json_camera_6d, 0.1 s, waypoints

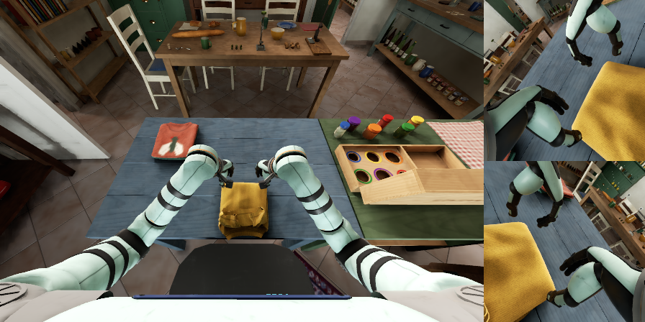R 76 69 591, -1 70 71, -37 -66 65, 40, tips 13 13 105, 17 66 106, 3 65 105. L -56 68 591, -1 71 71, -37 66 -66, 40, tips 13 -13 104, 17 -66 105, 3 -65 105. Base. Head 0 50. Camera 1394, 1 -56 -83
{"right": {"position": [0.076, 0.069, 0.591], "rotation": [-0.928, 0.262, -0.265, -0.373, -0.663, 0.649], "gripper": 0.040, "thumb": [0.013, 0.013, 0.105], "index": [0.017, 0.066, 0.106], "middle": [0.003, 0.065, 0.105]}, "left": {"position": [-0.056, 0.068, 0.591], "rotation": [0.928, 0.271, -0.256, -0.373, 0.655, -0.657], "gripper": 0.040, "thumb": [0.013, -0.013, 0.104], "index": [0.017, -0.066, 0.105], "middle": [0.003, -0.065, 0.105]}, "base": [0.000, 0.000, 0.000], "head": [0.001, 0.872]}

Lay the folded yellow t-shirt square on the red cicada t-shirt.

{"right": {"position": [0.076, 0.074, 0.599], "rotation": [-0.928, 0.263, -0.265, -0.373, -0.663, 0.649], "gripper": 0.040, "thumb": [0.013, 0.013, 0.105], "index": [0.018, 0.066, 0.106], "middle": [0.003, 0.065, 0.105]}, "left": {"position": [-0.056, 0.073, 0.599], "rotation": [0.923, 0.282, -0.263, -0.386, 0.657, -0.648], "gripper": 0.041, "thumb": [0.013, -0.012, 0.104], "index": [0.017, -0.066, 0.105], "middle": [0.003, -0.065, 0.105]}, "base": [0.000, 0.000, 0.000], "head": [-0.015, 0.873]}
